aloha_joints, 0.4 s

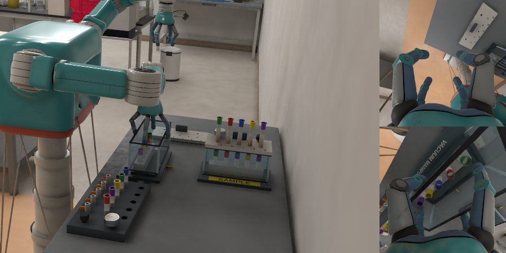R joints 88 26 -80 108 -93 84 -78, 341 -10 940, 0 0 -100, 100 -5 0, 94, tips 0 -46 121, 73 0 123, 0 62 123, -73 0 123. L joints 67 106 -39 115 -62 106 12, 317 440 1168, -1 0 -100, 92 -39 -1, 71, tips 0 42 123, 42 0 123, 0 -42 123, -42 0 123. Torso joints 462. Base. Camera 551 -1518 1555, -5 93 -36, 99 8 8
[1.173, 1.850, -0.686, 2.012, -1.090, 1.844, 0.204, 0.56, 0.000, 0.042, 0.123, 0.042, 0.000, 0.123, 0.000, -0.042, 0.123, -0.042, 0.000, 0.123, 1.527, 0.448, -1.393, 1.886, -1.631, 1.457, -1.355, 0.75, 0.000, -0.046, 0.121, 0.073, 0.000, 0.123, 0.000, 0.062, 0.123, -0.073, 0.000, 0.123, 0.462, 0.000, 0.000, 0.000]

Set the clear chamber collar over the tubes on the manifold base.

[1.173, 1.851, -0.687, 2.012, -1.090, 1.843, 0.204, 0.56, 0.000, 0.043, 0.123, 0.042, 0.000, 0.123, 0.000, -0.042, 0.123, -0.042, 0.000, 0.123, 1.499, 0.437, -1.423, 1.878, -1.671, 1.434, -1.355, 0.63, 0.000, -0.028, 0.117, 0.073, 0.000, 0.123, 0.000, 0.038, 0.124, -0.072, 0.000, 0.123, 0.462, 0.000, 0.000, 0.000]
